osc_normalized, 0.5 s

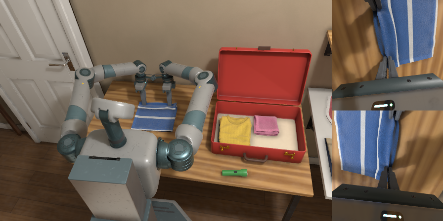R 672 -77 784, -18 0 -98, 98 -2 -18, 5. L 670 91 786, -18 1 -98, -98 3 18, 6. Base. Camera -578 -393 2050, 67 19 -72, 15 -98 -11

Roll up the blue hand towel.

[0.002, 0.003, 0.061, -0.014, -0.112, 0.000, 1.00, 0.001, 0.000, 0.060, 0.000, -0.119, -0.001, 0.90, 0.000, 0.000, 0.000]
